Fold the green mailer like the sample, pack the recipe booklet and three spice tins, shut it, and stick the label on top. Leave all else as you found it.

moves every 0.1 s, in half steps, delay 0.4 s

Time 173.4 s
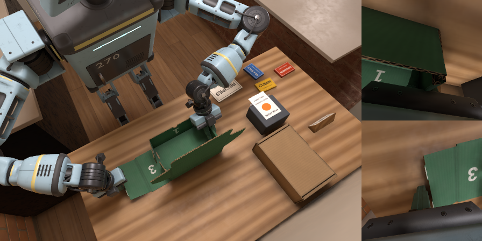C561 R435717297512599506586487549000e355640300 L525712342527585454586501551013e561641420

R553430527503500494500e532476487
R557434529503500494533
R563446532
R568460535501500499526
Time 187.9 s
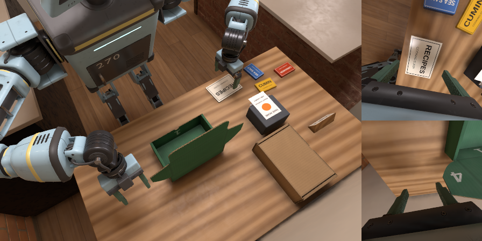C561 R460677283526591467580499560070e369620295 L543702407500600500556500417110e563624478

hold
R500500500
R499498501
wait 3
L499526499
L500550497
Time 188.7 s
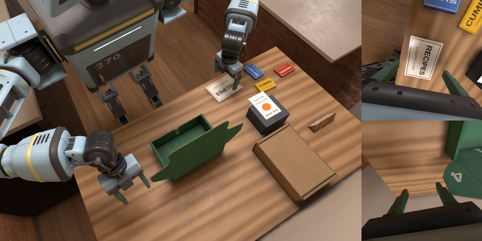C561 R459677283526591466580500560070e369620295 L543702407500600500557500418110e563625478

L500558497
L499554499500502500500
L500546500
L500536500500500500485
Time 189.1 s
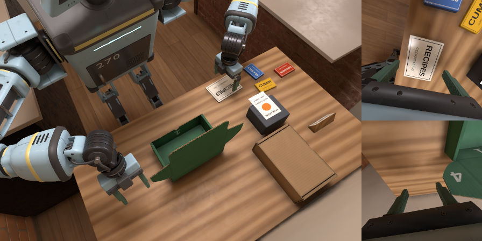C561 R459677283526591466580500560070e369620295 L543708407500600500557500418110e564626476

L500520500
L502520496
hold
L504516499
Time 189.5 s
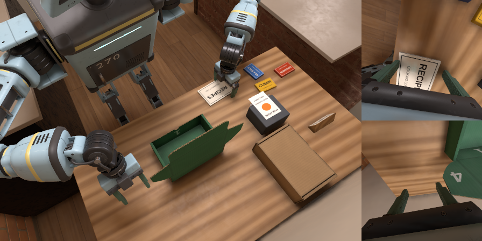C561 R459677283526591466580499560070e369619295 L543716407499600502556502417105e565628472

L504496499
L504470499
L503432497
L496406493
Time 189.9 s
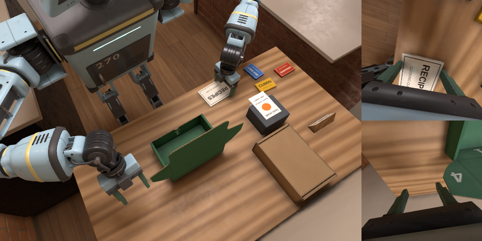C561 R459677283526591467580499560070e369620295 L542716407498600503556504417096e565628471

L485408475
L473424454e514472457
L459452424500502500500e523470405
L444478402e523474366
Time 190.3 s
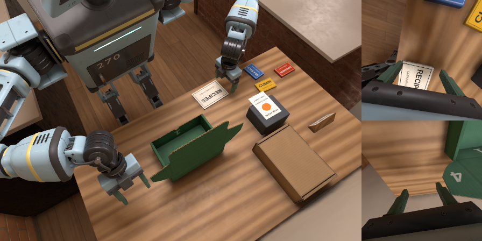C561 R459677283526591466580500560070e369620295 L543704406500600500556500417095e563625476

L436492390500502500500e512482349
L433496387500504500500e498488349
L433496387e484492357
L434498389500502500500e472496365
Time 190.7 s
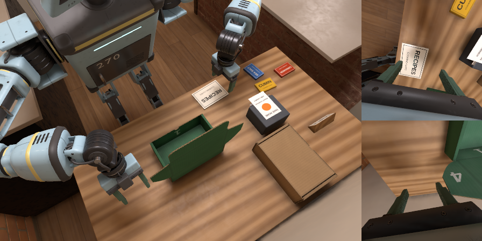C561 R459677283526591466580500560070e369619295 L534692391500600500556500417095e567620458

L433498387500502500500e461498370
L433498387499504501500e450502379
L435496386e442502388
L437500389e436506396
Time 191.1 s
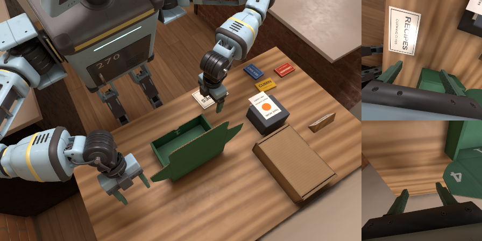C561 R459677283526591466580500560070e369619295 L520691366500600501554500416095e564618426

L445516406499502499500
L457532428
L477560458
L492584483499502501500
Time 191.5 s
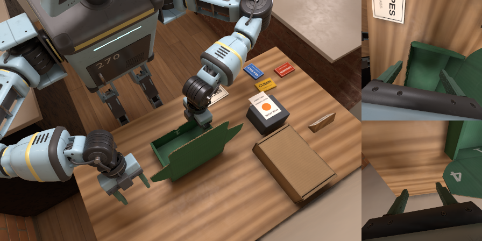C561 R459677283525591467580500560070e369620295 L504691339500600501552501415095e552619400

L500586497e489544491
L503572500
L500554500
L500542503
